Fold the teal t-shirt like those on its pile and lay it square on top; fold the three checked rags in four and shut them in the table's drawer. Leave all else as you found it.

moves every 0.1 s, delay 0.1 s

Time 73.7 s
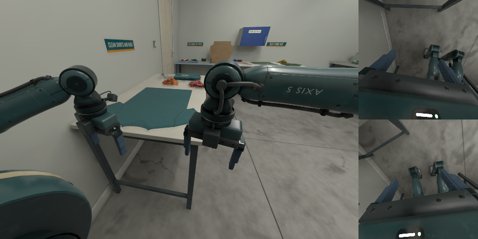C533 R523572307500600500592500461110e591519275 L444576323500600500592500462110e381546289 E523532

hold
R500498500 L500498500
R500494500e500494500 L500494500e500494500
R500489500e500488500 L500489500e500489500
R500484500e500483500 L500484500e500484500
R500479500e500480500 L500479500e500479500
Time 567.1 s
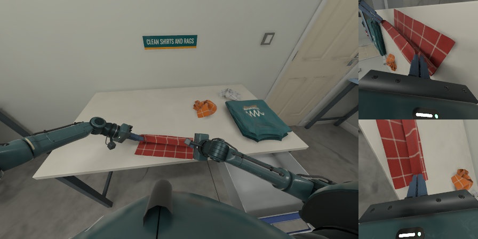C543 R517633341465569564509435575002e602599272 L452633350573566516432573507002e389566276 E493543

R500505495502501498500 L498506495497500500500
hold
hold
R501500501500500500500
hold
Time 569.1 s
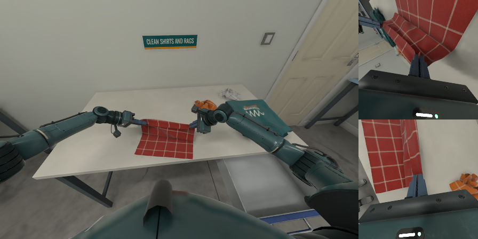C543 R519622364451577540510460591002e599588288 L454622371574558534433567532002e395567282 E493543

R503512525494499504500 L503513523507497502500
R502518523495499504500 L502519523506497502500
R502522522496499503500 L502523522504496501500
R502524520 L502525519502496501500
R502517511501501500500 L501518510499497500500
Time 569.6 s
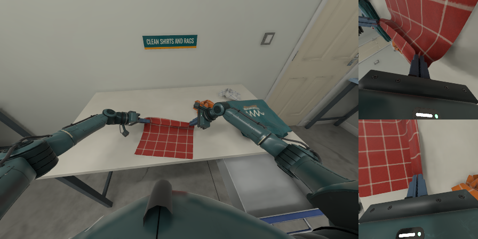C543 R520629375445577532510468594002e591588294 L455630382571556543430563534002e407574288 E493543

R501510500504501498500 L499510498496498500500
R499504485506501496500 L497504484493500499500
R497501473506502496500 L496502474492502499500
R497500468507502496500 L495501470491502499500e472492487
R497501469507502495500 L496500469491501499500e473490489
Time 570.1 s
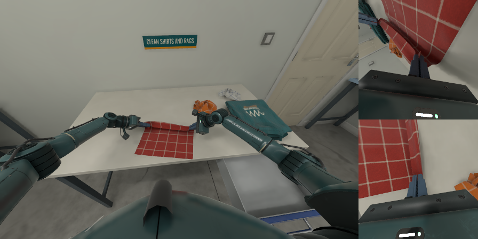C543 R520635370450577539510460591002e593591290 L455636377571559538430566528002e408576288 E493543

R497501471507502495500 L496500471490501499500
R498501473507502495500 L496500472490500499500
R498500473508503495500 L496499473490500499500
R498500473508503495500 L496500474490500499500
R498501474508502495500 L496501475491500500500
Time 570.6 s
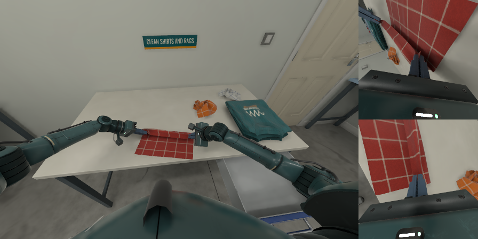C543 R518635354458574552510447584002e600595280 L453636362572563527432571516002e396571282 E493543

R498503475508502495500 L496502475491501500500
R498505475508502496500 L496503476491501500500
R498506477507502497500 L496505479492501500500
R499505482506502498500 L497505483494501500500
R500503488504502498500 L497503488495500500500
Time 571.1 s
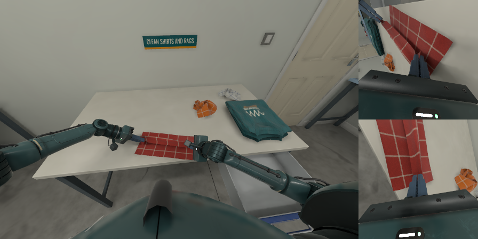C543 R517637341464569563508435576002e601600270 L452637351573566516432573507002e391569278 E493543

R500502494 L498502493
L498501498499500500500
hold
hold
hold
